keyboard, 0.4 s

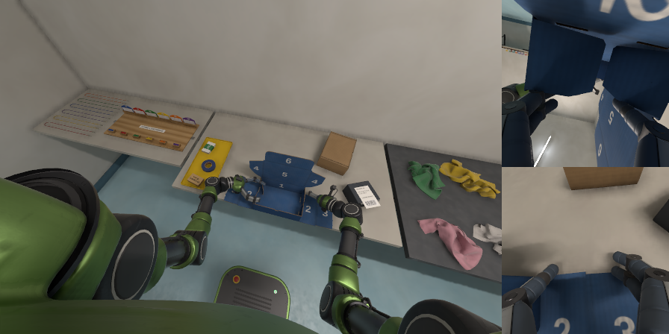R 364 870 426, 9 75 65, 95 12 -28, 78, tips 0 -48 145, 12 48 147, -12 46 147. L 46 812 422, 94 12 -33, 31 12 94, 80, tips 0 49 146, 12 -47 147, -12 -48 146. Base. Head 15 55. Camera 1698, 0 82 57, 100 0 0

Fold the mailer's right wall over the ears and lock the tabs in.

R> a3 r42 s9 z2 middle 0 2 0 L> a1 r1 z3
